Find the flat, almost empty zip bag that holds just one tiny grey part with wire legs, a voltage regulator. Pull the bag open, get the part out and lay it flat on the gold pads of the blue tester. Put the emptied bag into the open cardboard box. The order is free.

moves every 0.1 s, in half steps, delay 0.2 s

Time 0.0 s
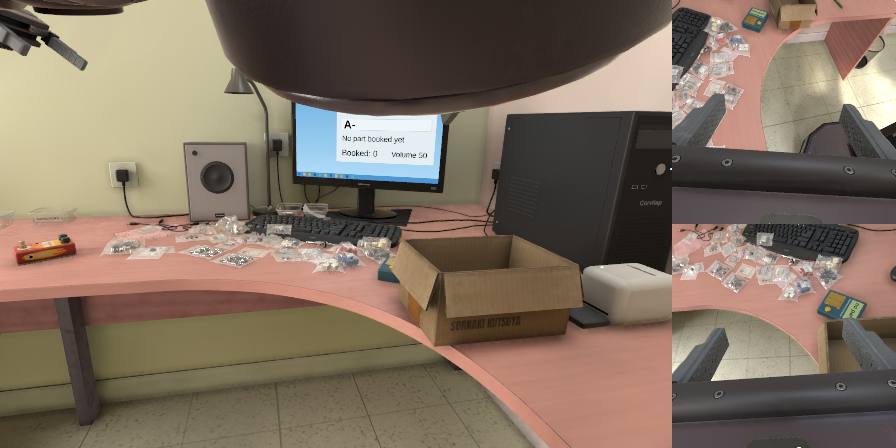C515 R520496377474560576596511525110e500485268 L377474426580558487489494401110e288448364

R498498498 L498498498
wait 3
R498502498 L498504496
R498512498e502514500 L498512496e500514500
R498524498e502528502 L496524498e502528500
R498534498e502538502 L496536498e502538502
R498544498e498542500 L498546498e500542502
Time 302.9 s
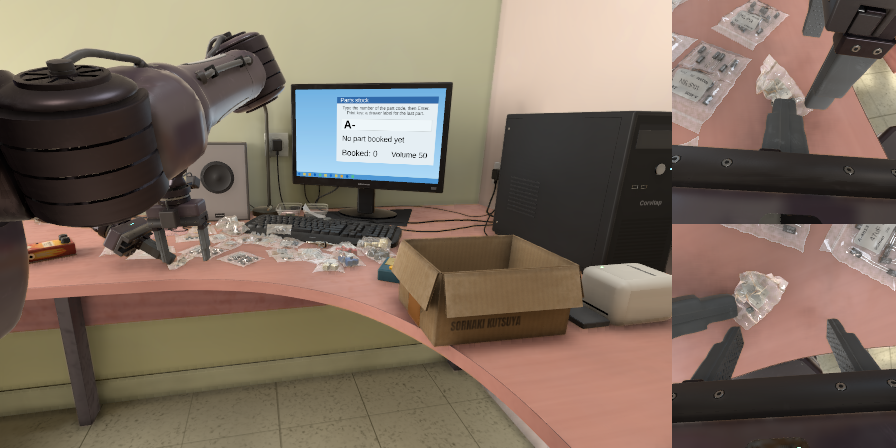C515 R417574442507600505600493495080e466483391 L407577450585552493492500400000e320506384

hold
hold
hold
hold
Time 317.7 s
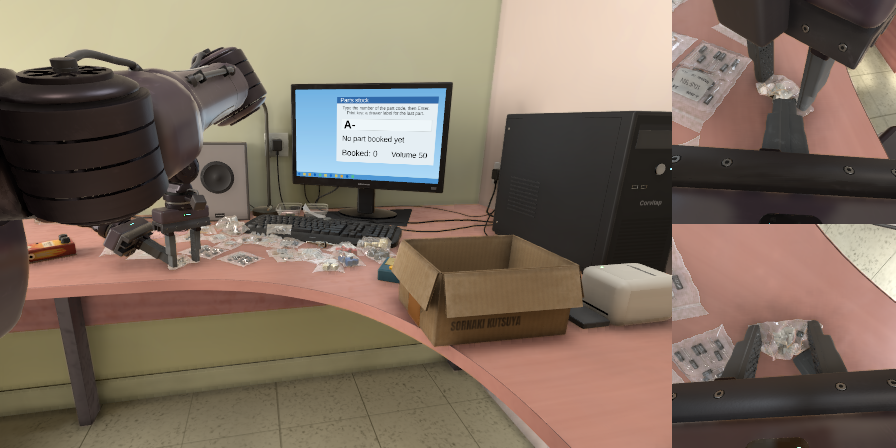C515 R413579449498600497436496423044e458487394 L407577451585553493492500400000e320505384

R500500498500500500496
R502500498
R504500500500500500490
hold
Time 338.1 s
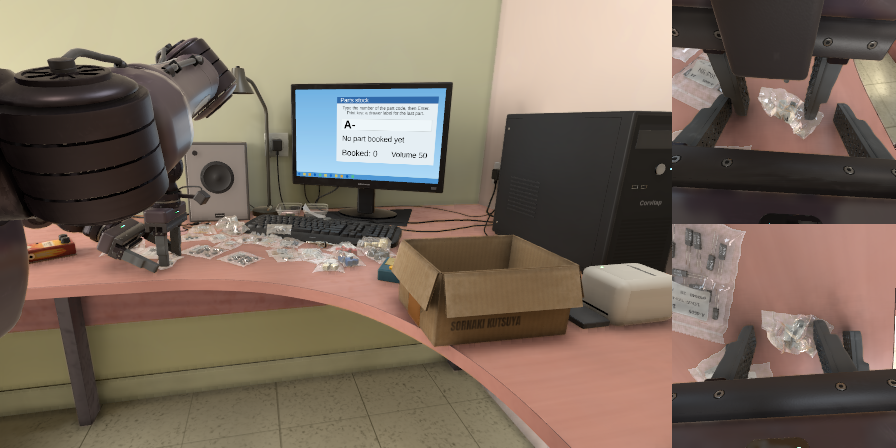C515 R403579453497600500499500400055e447485394 L403577452588548501499504400098e315506383

hold
hold
hold
hold
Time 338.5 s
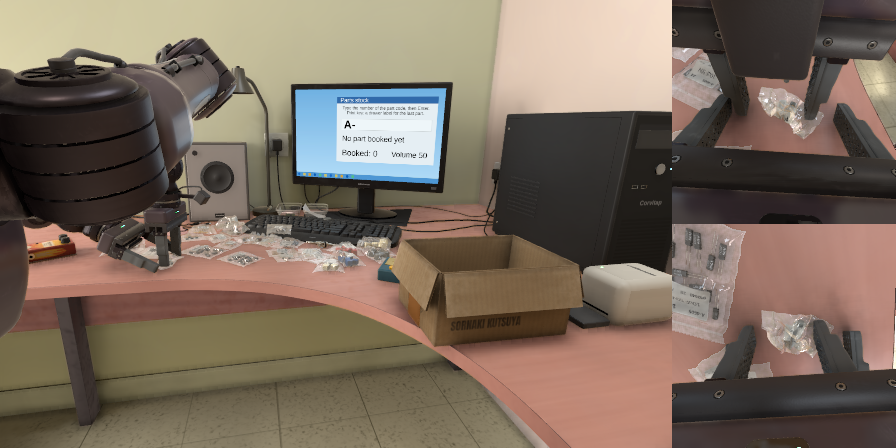C515 R403579453497600500499500400055e447485394 L403577452588548501499504400098e315506383

hold
hold
hold
hold
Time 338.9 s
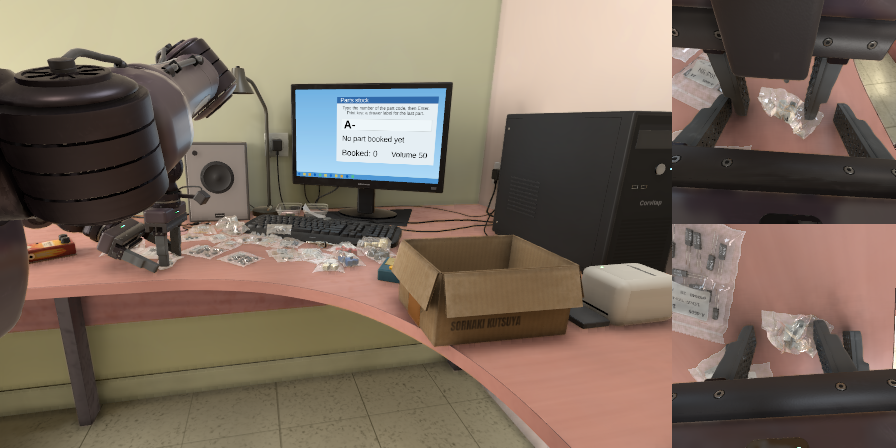C515 R403579453497600500499500400055e447485394 L403577452588548501499504400098e315506383

hold
hold
hold
hold
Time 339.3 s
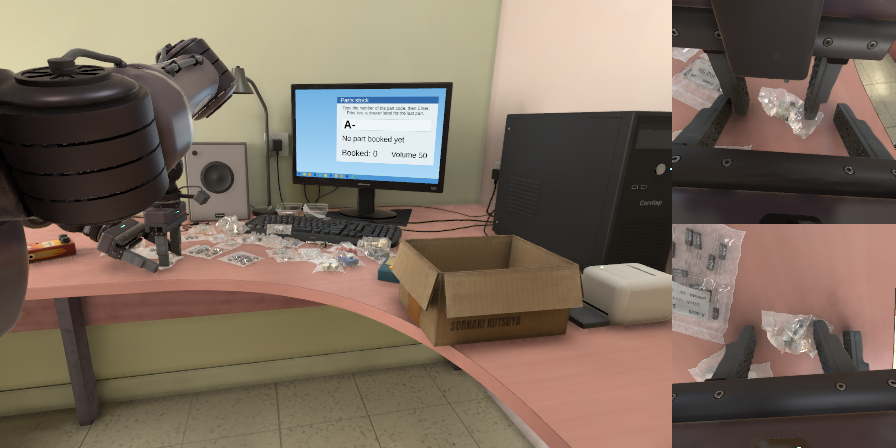C515 R403579453497600500499500400055e447485394 L403577452588548501499504400098e315506383

hold
hold
hold
hold
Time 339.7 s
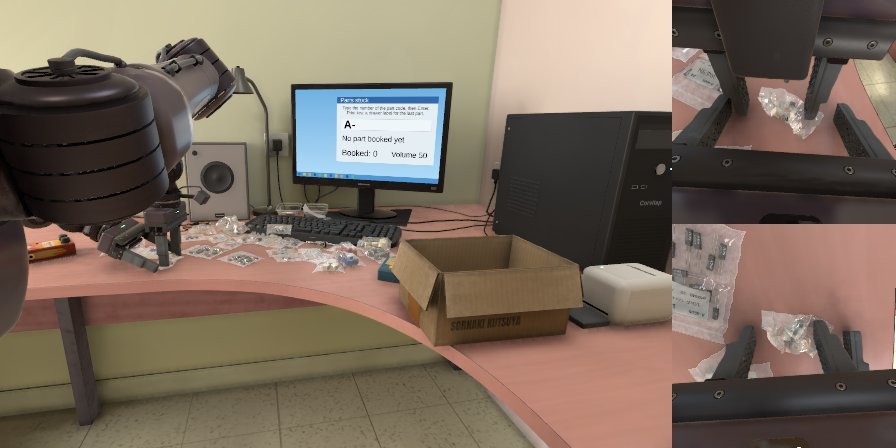C515 R403579453497600500499500400055e447485394 L403577452588548501499504400098e315506383

hold
hold
hold
hold
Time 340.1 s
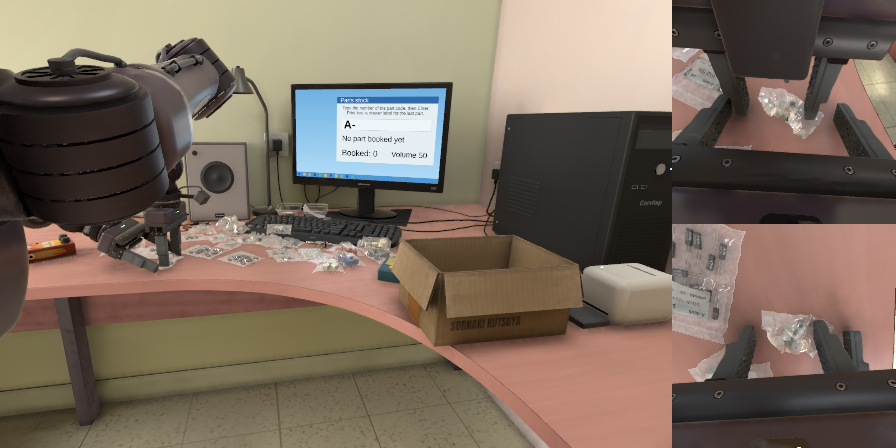C515 R403579453497600500499500400055e447485394 L403577452588548501499504400098e315506383

hold
hold
hold
hold
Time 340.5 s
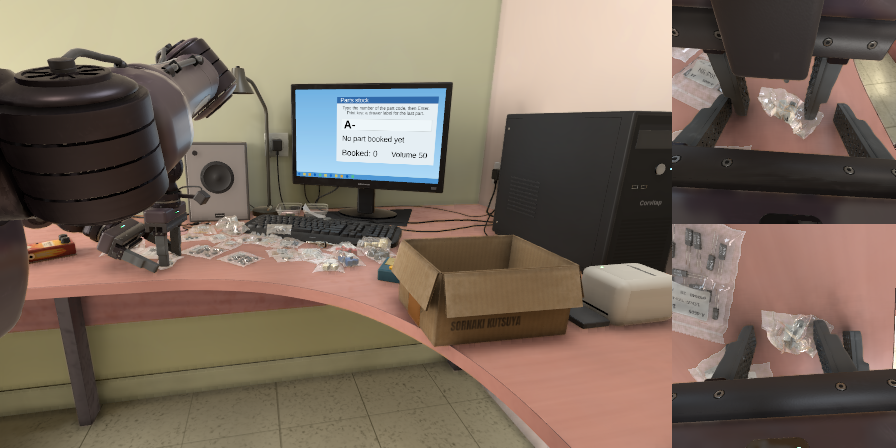C515 R403579453497600500499500400055e447485394 L403577452588548501499504400098e315506383

hold
hold
hold
hold
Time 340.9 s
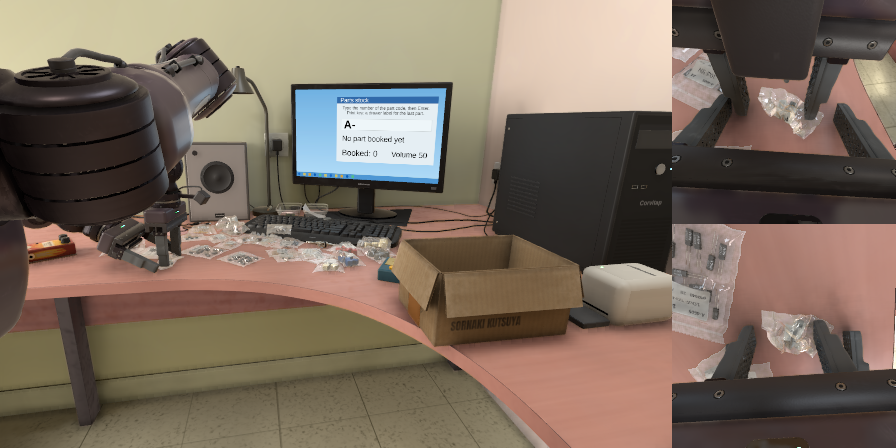C515 R403579453497600500499500400055e447485394 L403577452588548501499504400098e315506383

hold
hold
L492496495502500500504
L485488494
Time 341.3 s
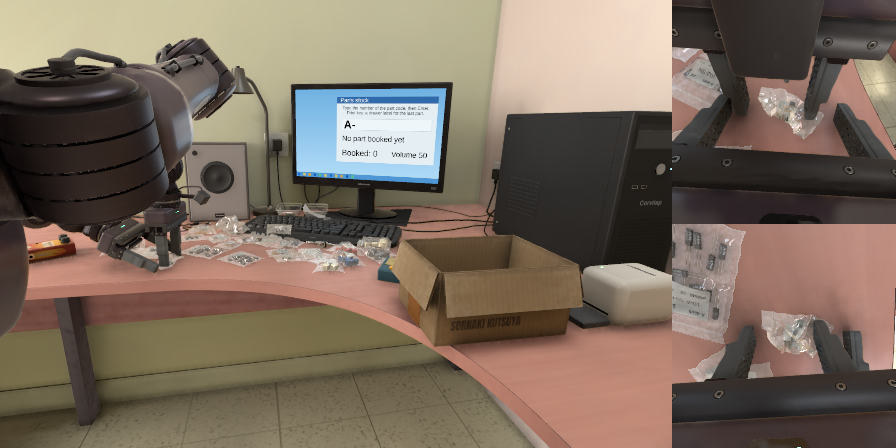C515 R403579453497600500499500400055e447485394 L403577452588548501499504400098e315506383

R500498496500500498500 L480482496
L481482494
R499498494500494498500 L481486494
R499500490500486500500e498510502 L483490494
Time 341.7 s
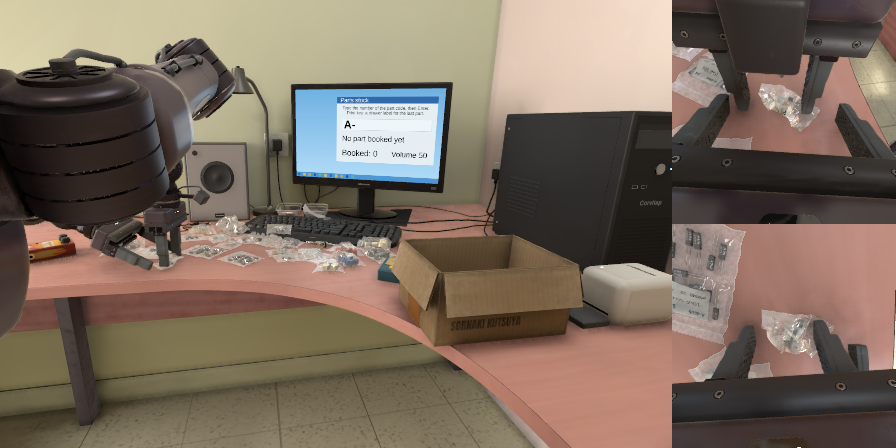C515 R403579453498600500499500400055e446485394 L399574452588548502499505400102e311504381

R497500488500484500500e504512502 L483492494
R497500490500484500500e500510502 L485494494
R497498490500484500500 L490496497
R497498488500486500500
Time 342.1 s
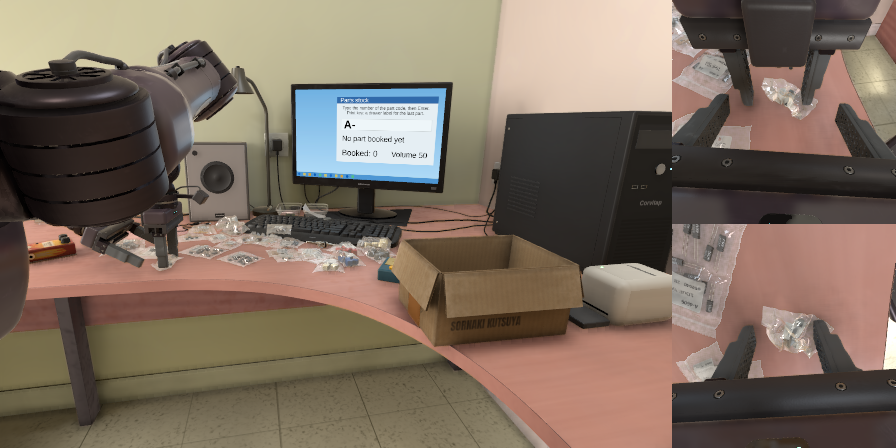C515 R402579452498600500510500401055e447485394 L395572451588548502499505400102e308502380

R497498488500486500500
R497498490500486500500
R499500494500490500500
hold
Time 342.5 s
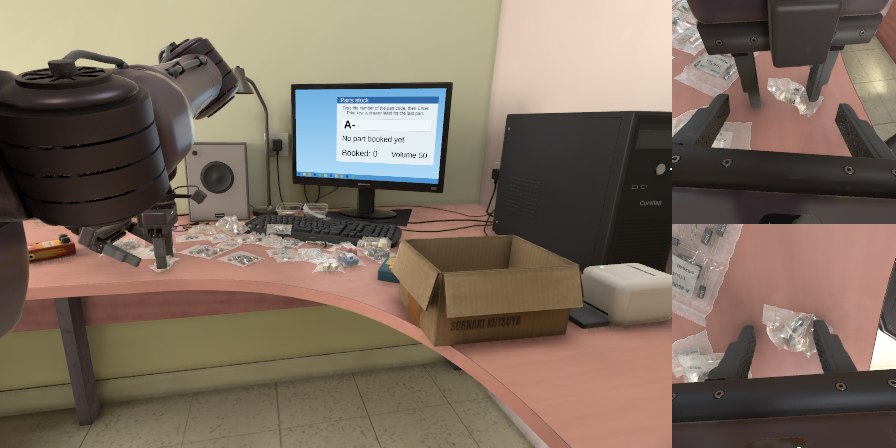C515 R401579450499600499522500403055e448484394 L395572451588548502499505400102e308502380

hold
R500498496
hold
hold
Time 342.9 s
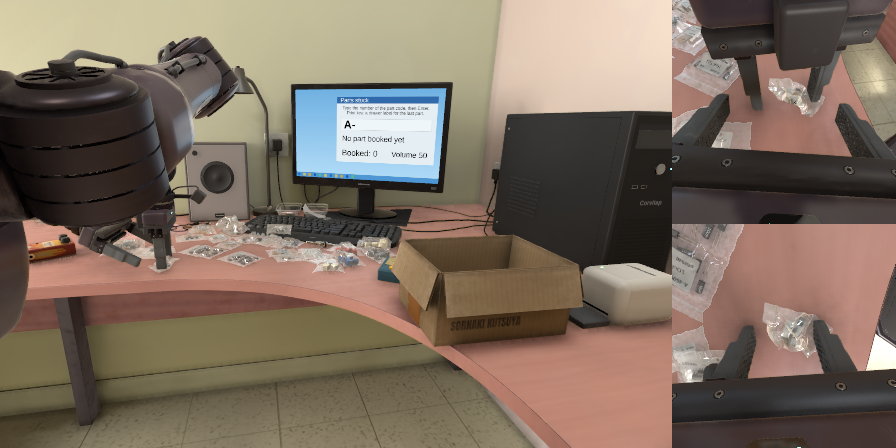C515 R401579449499600499523500403055e448484394 L395572451588548502499505400102e308502380

hold
hold
hold
hold
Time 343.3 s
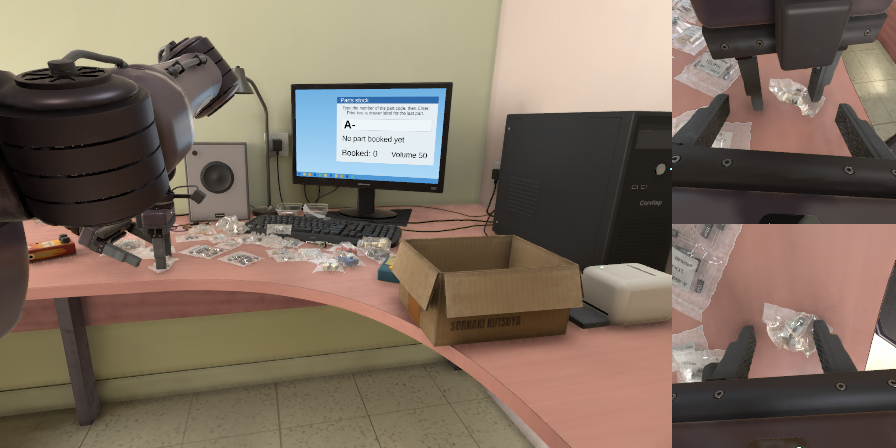C515 R401579449499600499523500403055e448484394 L395572451588548502499505400102e308502380

hold
hold
hold
hold
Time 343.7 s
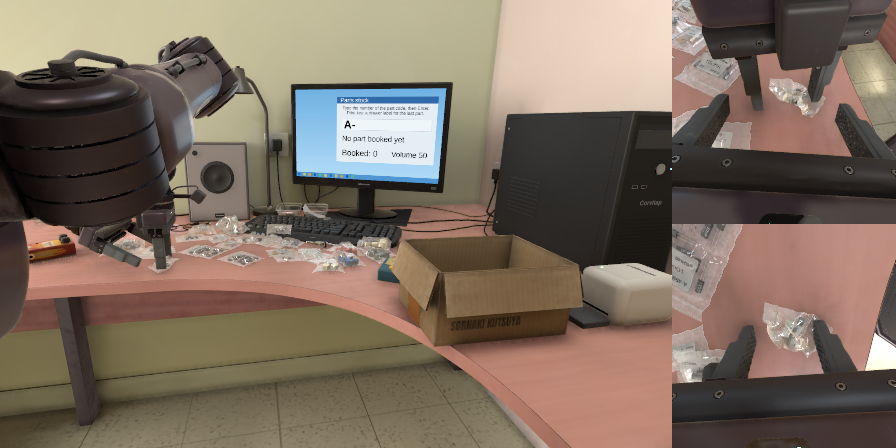C515 R401579449499600499523500403055e448484394 L395572451588548502499505400102e308502380

hold
hold
hold
hold
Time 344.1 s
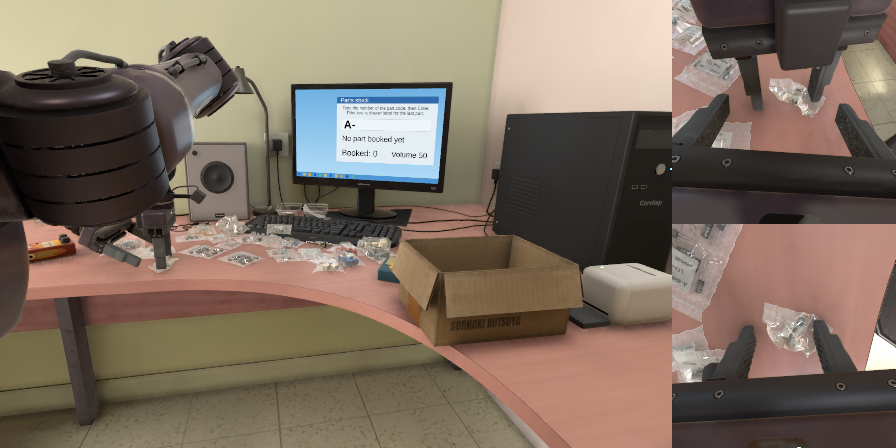C515 R401579449499600499523500403055e448484394 L395572451588548502499505400102e308502380

hold
hold
hold
hold
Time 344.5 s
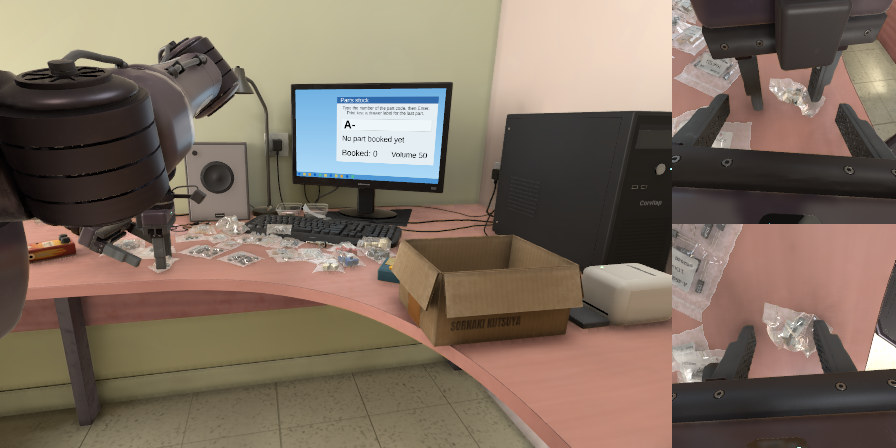C515 R401579449499600499523500403055e448484394 L395572451588548502499505400102e308502380

hold
hold
hold
hold
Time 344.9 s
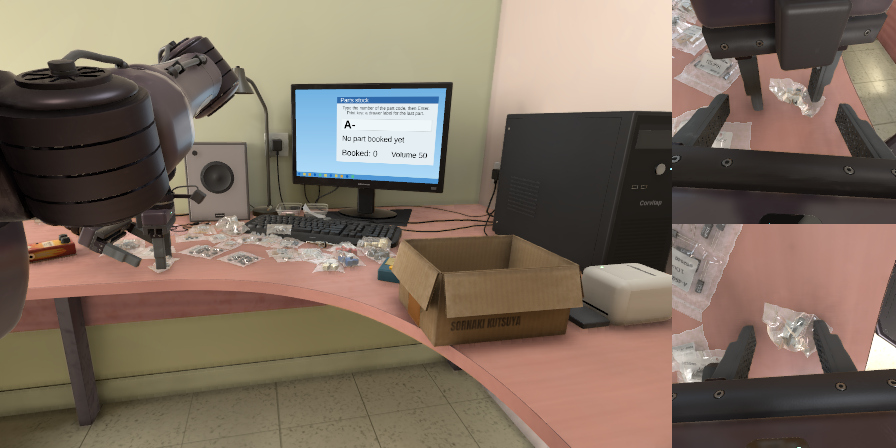C515 R401579449499600499523500403055e448484394 L395572451588548502499505400102e308502380

hold
hold
hold
hold
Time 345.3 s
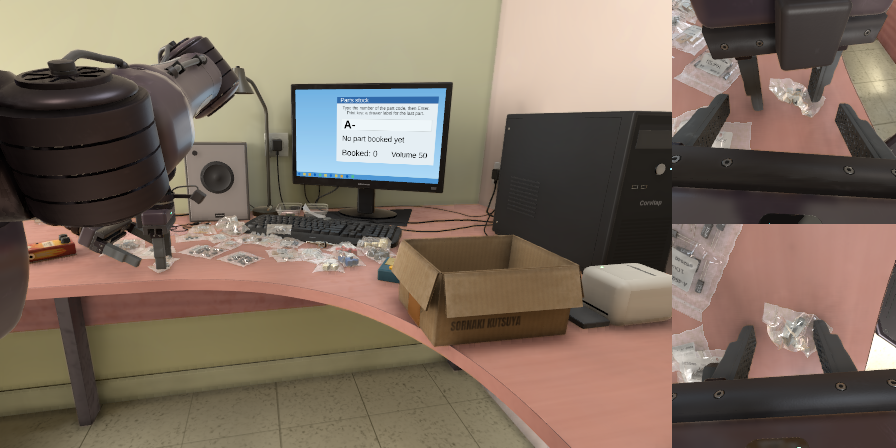C515 R401579449499600499523500403055e448484394 L395572451588548502499505400102e308502380

hold
hold
hold
hold
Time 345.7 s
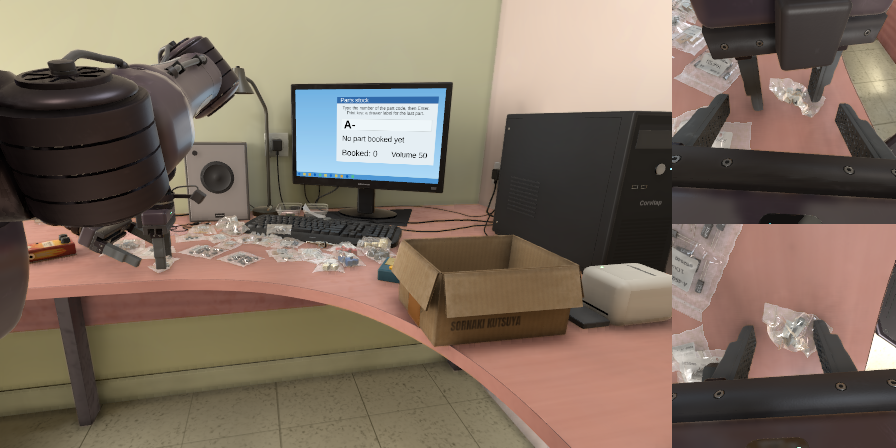C515 R401579449499600499523500403055e448484394 L395572451588548502499505400102e308502380

hold
L500498496500502500503
R502494498502504500500 L506500499500508500500
R504490498502506500500 L512500499500512500500
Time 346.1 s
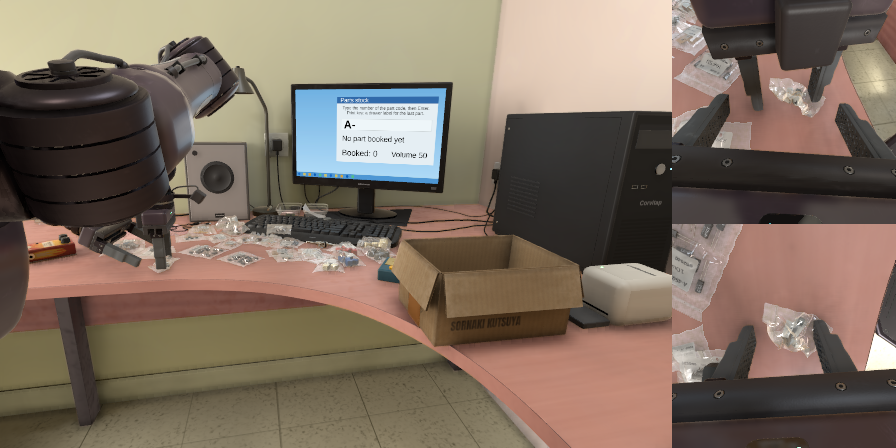C515 R401579449499600499523500403055e448484394 L395572451588548501498505400102e308502380

R504490498500506500500 L516502500502514500500
R504490496500508500497 L516502500502514500500
R506490497500512500500 L518500500500510500500
R508492499500518500500 L522500502
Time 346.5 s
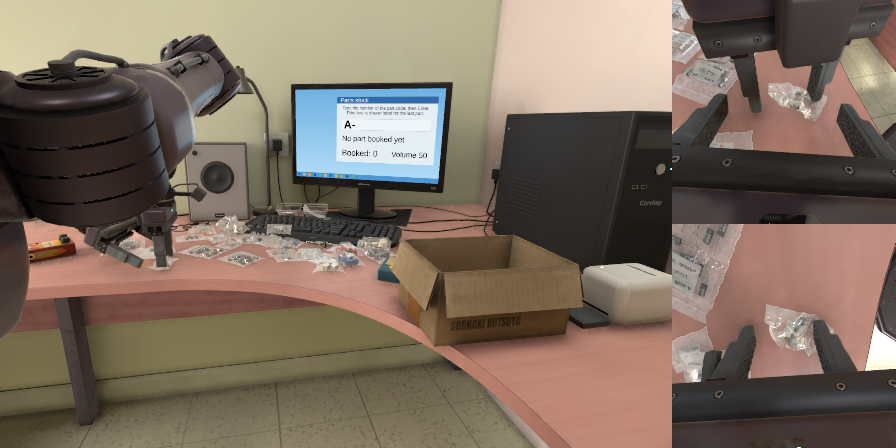C515 R402577450498600500518500402055e449483393 L398573451587548492488506401105e314505382

R510496501500524500500 L524500505
R514498504500528500500 L524502503
R516498504500530500500 L522502504
R514498504500528500500 L520502504
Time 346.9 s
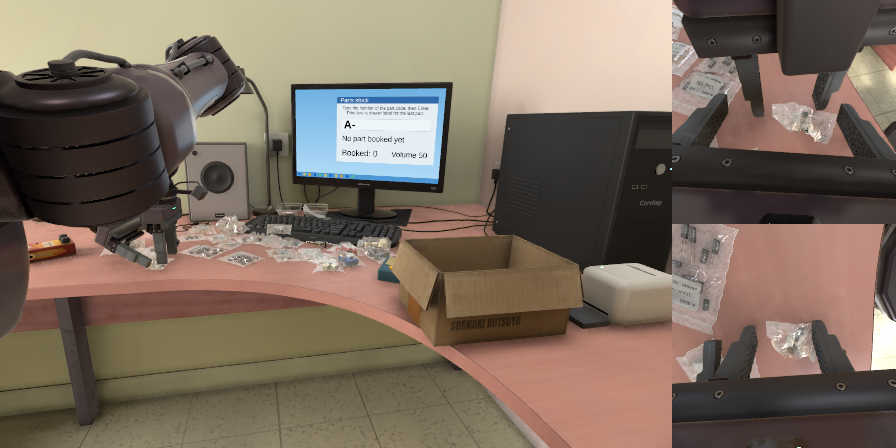C515 R405576451499600500497500400052e451484394 L403574453587548491487505401105e319508384

R508498501500518500500 L514504504
L510508503
L504508502
L500506500
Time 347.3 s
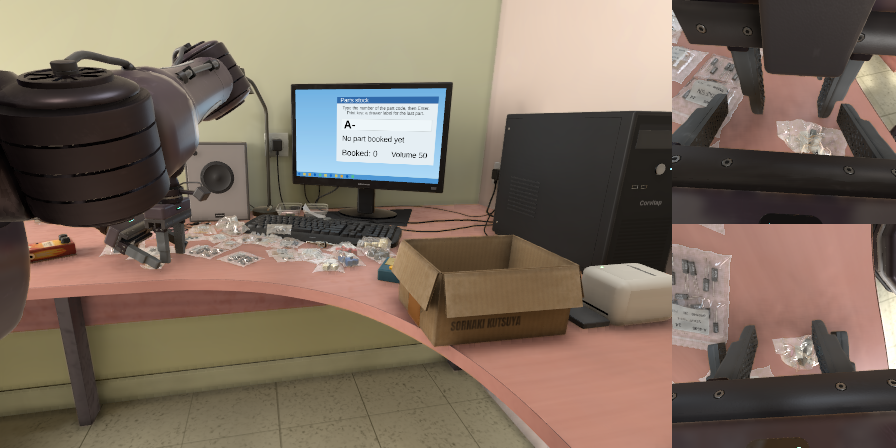C515 R406576451499600500486500401052e452485394 L406575454587548491486505401105e323510385

L500504498
L500504496
hold
hold
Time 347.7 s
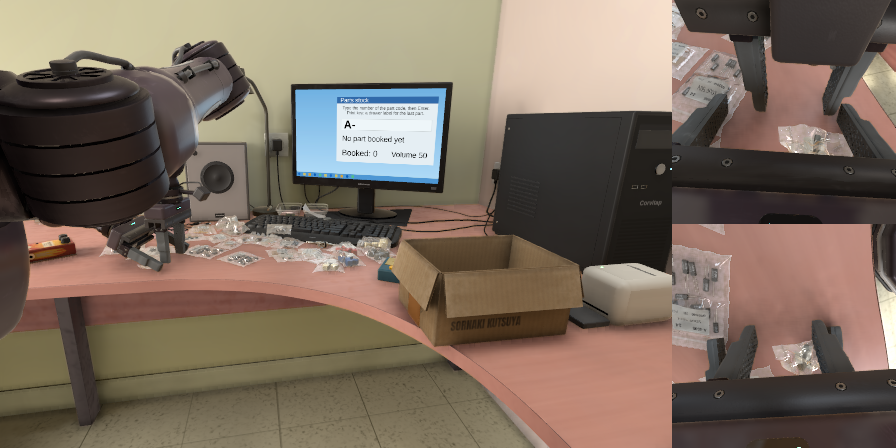C515 R406576451499600500486500401052e452485394 L406576455587548491487505401105e324512385

R500502498
R500506496
R500506496
R500506498
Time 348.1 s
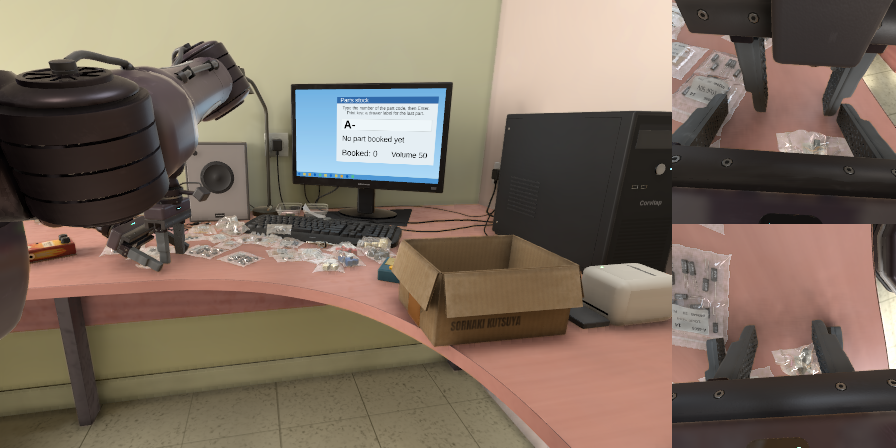C515 R406577451499600500487500401052e452486394 L406576455587548491487505401105e324512385

R500506498
R500506498
hold
hold
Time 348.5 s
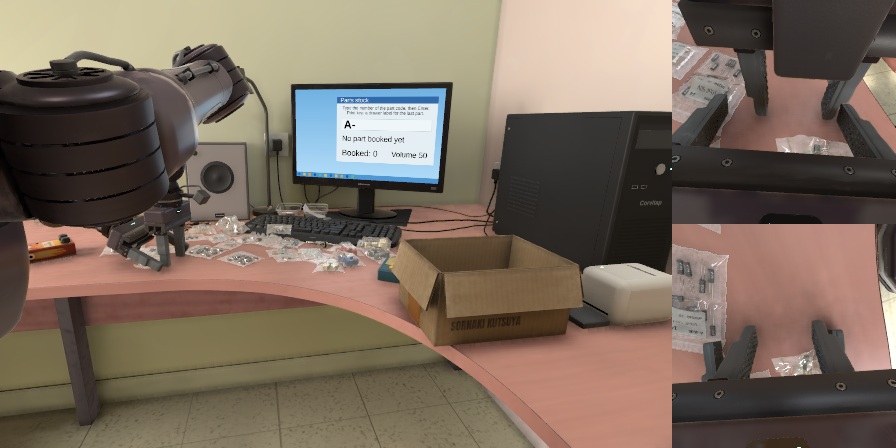C515 R406579451499600500486500401052e452486394 L406576455587548491487505401105e324512385

hold
hold
R502498498
R502498500
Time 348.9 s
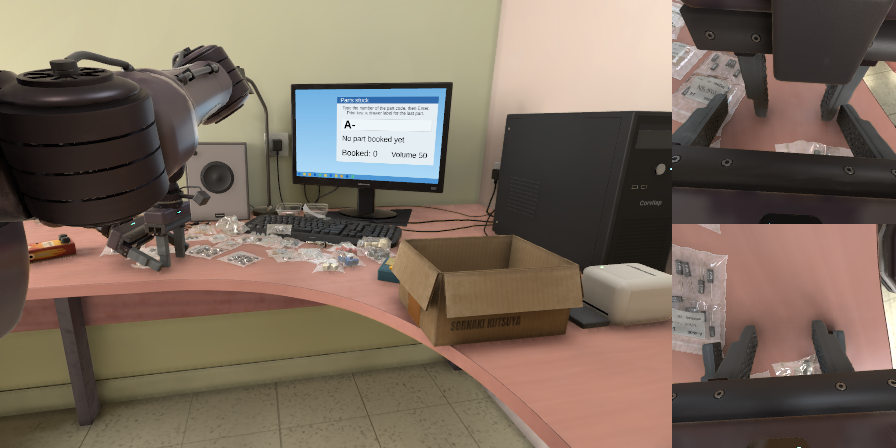C515 R406579451499600500486500401052e451487394 L406576455587548491487505401105e324512385

R502498502
R502500502
R502500502
hold
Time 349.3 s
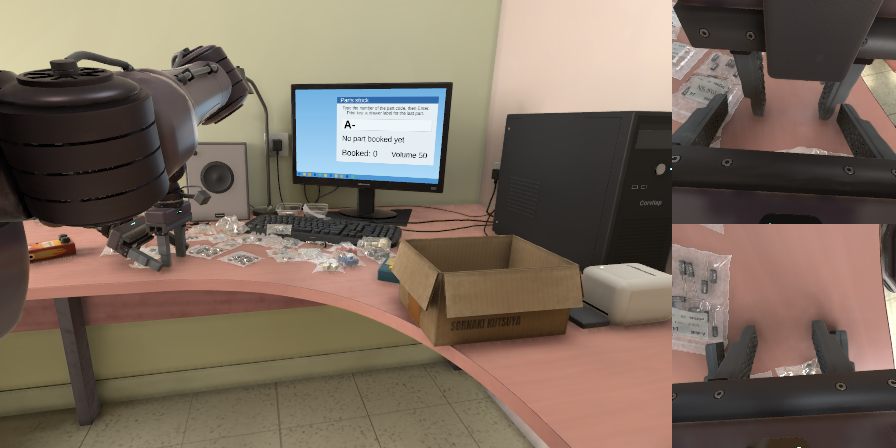C515 R406579452499600500486500401052e451487394 L406576455587548491487505401105e324512385

R500498500
R500498502
hold
hold
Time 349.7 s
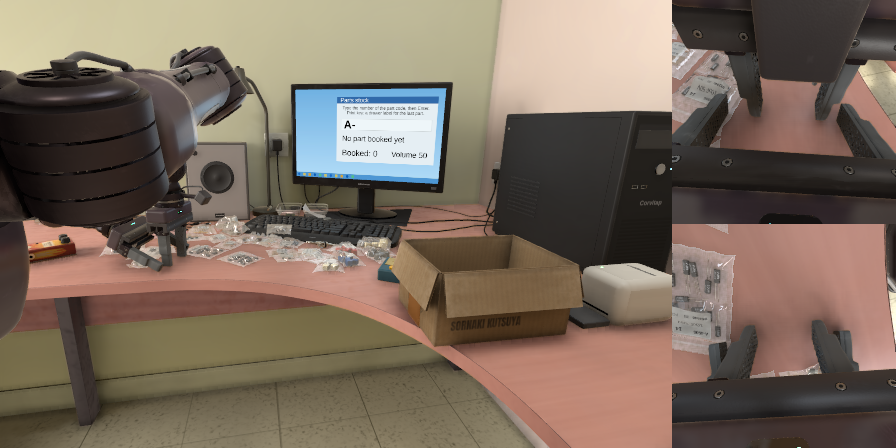C515 R406579453499600500487500401052e450487394 L406576455587548491487505401105e324512385

hold
hold
hold
hold
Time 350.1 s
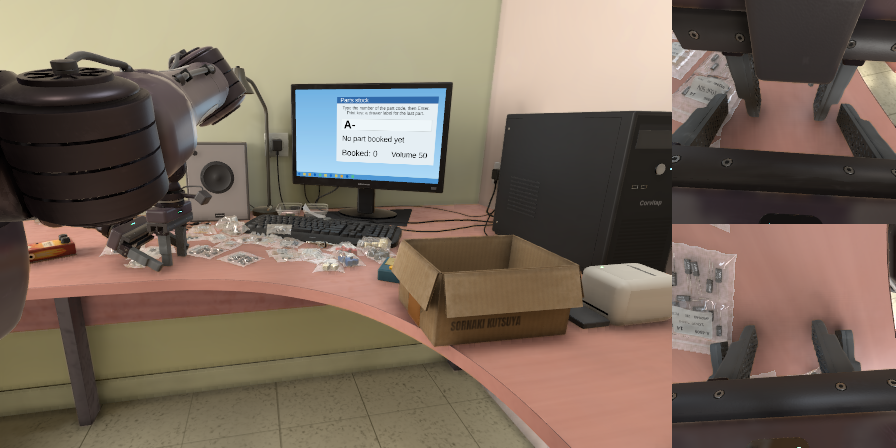C515 R406579453499600500487500401052e450487394 L406576455587548491487505401105e324512385

hold
hold
hold
hold
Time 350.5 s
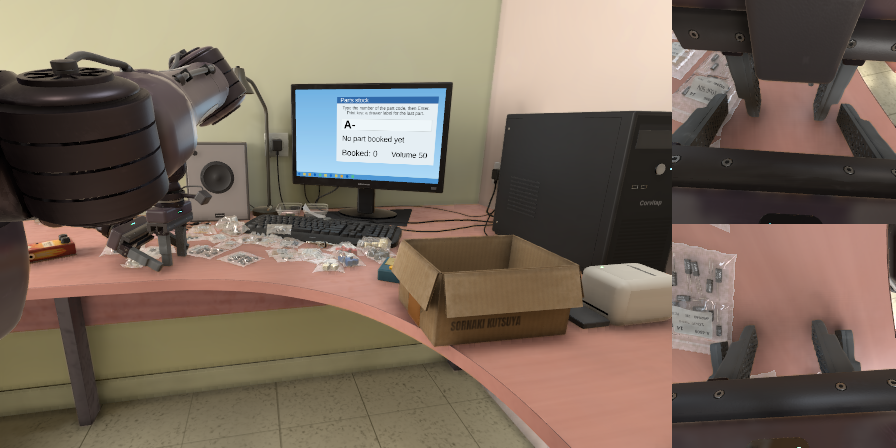C515 R406579453499600500487500401052e450487394 L406576455587548491487505401105e324512385

hold
hold
hold
hold
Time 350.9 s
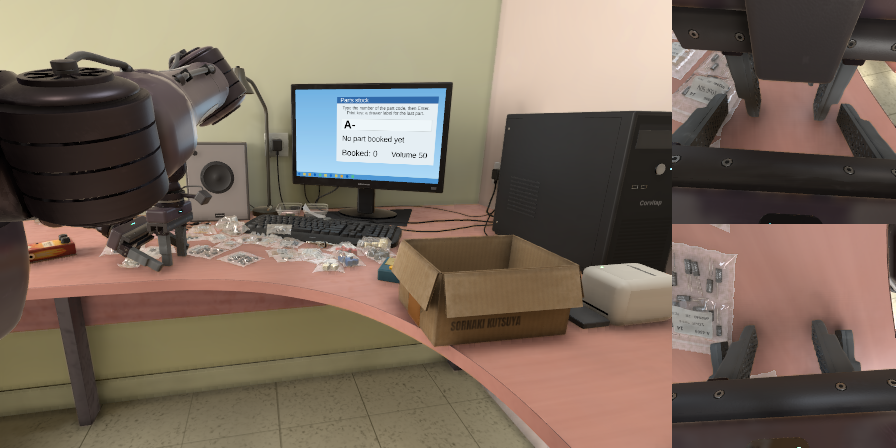C515 R406579453499600500486500401052e450487394 L406576455587548491487505401105e324512385

hold
hold
hold
hold
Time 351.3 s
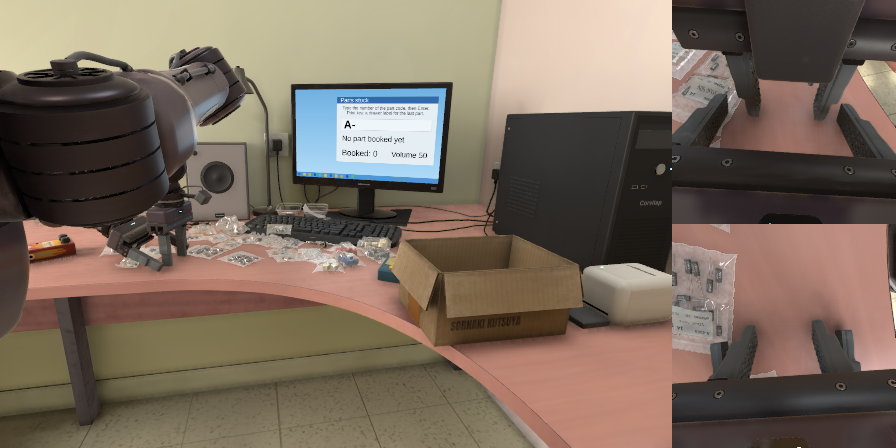C515 R406579453499600500486500401052e450487394 L406576455587548491487505401105e324512385

hold
hold
hold
hold
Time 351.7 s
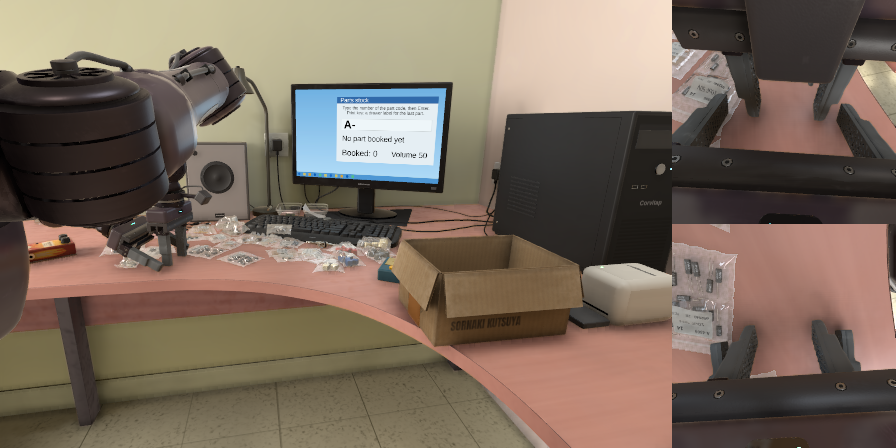C515 R406579453499600500486500401052e450487394 L406576455587548491487505401105e324512385

hold
hold
hold
hold
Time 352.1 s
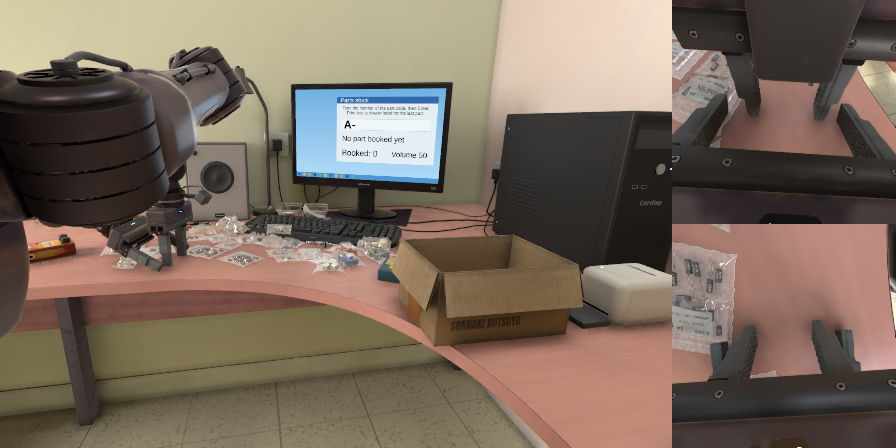C515 R406579453499600500486500401052e450487394 L406576455587548491487505401105e324512385

hold
hold
hold
hold
